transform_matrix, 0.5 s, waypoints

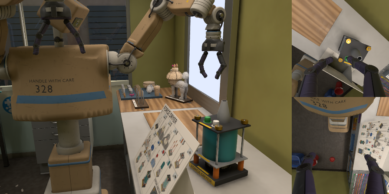R 281 46 523, 0 0 -100, 0 100 0, 126, tips 0 -74 146, 0 74 147. L 181 625 396, 0 0 -100, 79 61 0, 36, tips 0 26 146, 0 -26 146. Base. Camera 1141 185 576, -95 16 -26, 17 99 -2
right matrix: -1.000 -0.001 0.001 0.281 -0.001 1.000 -0.003 0.046 -0.001 -0.003 -1.000 0.523; gripper: 0.126; thumb: 0.000 -0.074 0.146; index: 0.000 0.074 0.147
left matrix: -0.614 0.789 -0.003 0.181 0.789 0.614 -0.003 0.625 0.000 -0.004 -1.000 0.396; gripper: 0.036; thumb: 0.000 0.026 0.146; index: 0.000 -0.026 0.146
base: 0.000 0.000 0.000

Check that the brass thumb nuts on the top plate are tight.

done
